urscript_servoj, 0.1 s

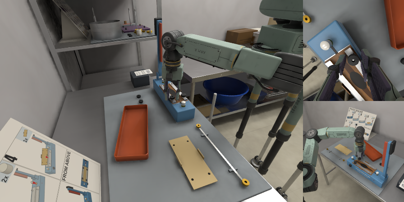R joints -67 108 76 109 68 96 -117, 662 68 906, 0 0 -100, 95 -32 0, 34. Torso joints 562. Base. Camera 749 674 1281, 2 -84 -55, -100 2 -6
servoj([-1.1736, 1.8791, 1.3291, 1.9104, 1.1949, 1.6830, -2.0456])
rq_move(183)
set_torso([0.562])
set_base([0.000, 0.000, 0.0000])

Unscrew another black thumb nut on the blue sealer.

servoj([-1.1573, 1.8249, 1.2931, 1.9107, 1.2309, 1.7367, -1.5884])
set_base([0.000, 0.000, -0.0001])
